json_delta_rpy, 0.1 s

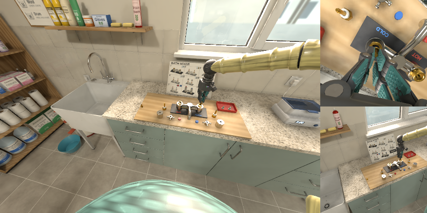R 789 -184 138, 0 -1 -100, -24 97 -1, 8. Base. Camera 133 13 612, 74 12 -66, 16 -99 0

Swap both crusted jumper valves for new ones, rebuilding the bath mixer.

{"arm": {"position": {"x": 0.2, "y": -0.3, "z": -4.4}, "grip": 0.00}}
